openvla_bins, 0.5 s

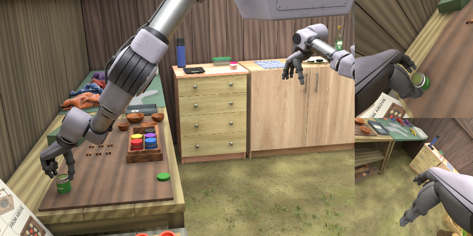R 497 -166 1567, 5 95 31, -32 -28 90, 96, tips 15 -12 123, 26 105 124, 5 106 125, -16 106 122, -40 102 103. L -374 183 1185, 5 95 31, 91 9 -41, 55, tips 15 -12 124, 24 -82 125, 5 -82 125, -11 -40 66, -27 -38 59. Base. Camera 600, -5 -95 -31

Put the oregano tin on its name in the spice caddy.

128 128 128 128 128 128 255 128 128 128 128 128 128 128 128 128 128 128 128 128 128 128 128 138 131 128 128 128 87 129 118 128 127 137 128 128 138 128 128 128 128 128 128 128 128 128 128
